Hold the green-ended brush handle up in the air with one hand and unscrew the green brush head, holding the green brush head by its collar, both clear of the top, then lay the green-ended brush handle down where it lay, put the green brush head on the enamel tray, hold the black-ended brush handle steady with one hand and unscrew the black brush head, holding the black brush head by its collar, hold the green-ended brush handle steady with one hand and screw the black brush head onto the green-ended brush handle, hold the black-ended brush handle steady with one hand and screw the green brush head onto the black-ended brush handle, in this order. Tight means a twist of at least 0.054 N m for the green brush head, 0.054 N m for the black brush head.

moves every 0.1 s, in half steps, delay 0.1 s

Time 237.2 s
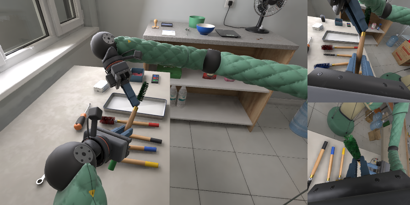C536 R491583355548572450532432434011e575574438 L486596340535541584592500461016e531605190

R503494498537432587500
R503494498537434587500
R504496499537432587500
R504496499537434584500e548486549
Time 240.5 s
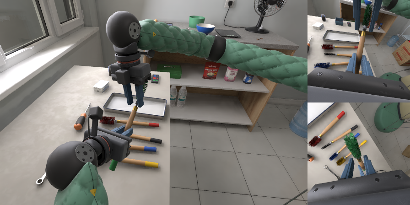C536 R491582354520597484581475447030e577561440 L486596340534542584593500462016e531603189

R501500502464568415500
R502500503464568415500
R504500502464570415500e510572507
R504500502465570416500
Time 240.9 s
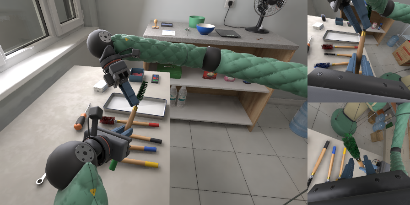C536 R490583355553563444517427434030e574572436 L486596340534542584593500462016e531603189

R504500502464572415500
R504502502464570415500
R504502502463572413500
R504500499463572413500
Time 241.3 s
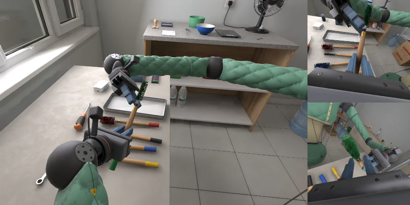C536 R491583355540515409442428463030e585588446 L486596340534542584593500462016e531603189

R504498499464572415500e614558570
R506498498465570416500
R506498498466568421500
R505500496470564425500
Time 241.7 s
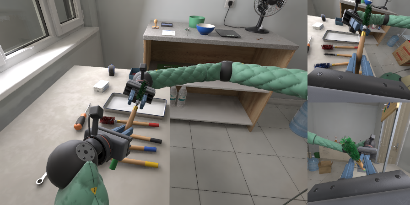C536 R491583355489481402405475516030e609599462 L486596340534542584593500462016e531603189

R505500496472562429500
R506498495472560431500 L500498497
R506498495473558433500
R506498495473556433500
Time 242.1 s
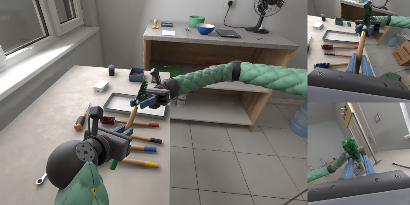C536 R491583355439482423422530555030e626601470 L486596340534542584593500462016e531603189

R505498494474554435500
R505496494475554436500
R505494494475554436500e446496478
R505494494477554435500
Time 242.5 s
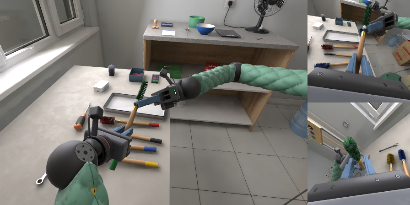C536 R491583355412506453469568566030e627604470 L486596340534542584593500462016e531603189

R504494495476554433500
R505494494476550438500
R505494496481544447500e412476455 L502496499
R505494496489530466500
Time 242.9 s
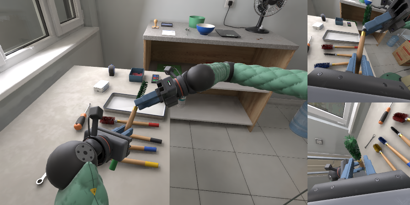C536 R492583354411542482527580553030e611600463 L486596340534542584593500462016e531603190

R503492498495514484500
hold
R503496500
hold
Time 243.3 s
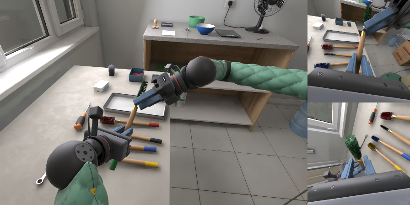C536 R492583354415551488541578547030e604597459 L486596340534542584593500462016e531603190

hold
R500498500498500501470
hold
R503498500
hold
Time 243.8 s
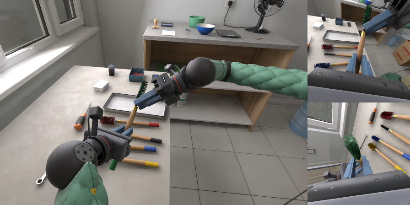C536 R492583354415551488540579547012e604598459 L486596340534542584593500462016e531603190

hold
R502496499504490512500
R502498499511478529500
R501498502517464547500e569528533
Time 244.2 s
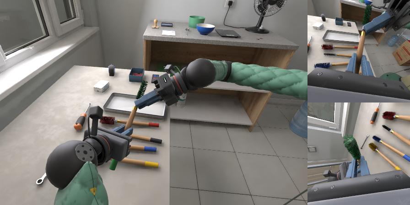C536 R492583355413546485534580550011e606598460 L486596340534542584593500462016e531603190

R501498502524452562500
R504498502527448570500
R503500500528448571500
R503498500528448569500
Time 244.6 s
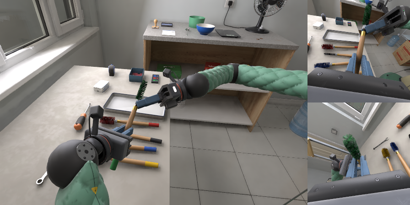C536 R492583355409511460480574565011e622604467 L486596340534542584593500463016e531603189

R502498499528448569500
R502498499528448569500 L502496496
R502500499528448569500
R502498499528448571500
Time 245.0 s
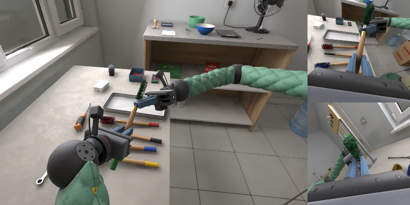C536 R492583355433482428428538558011e629607470 L486596341534542584593499463016e531603189

R503500500529446573500
R502498499531444576500e413486463
R502496499534442579500
R500494497536440583500
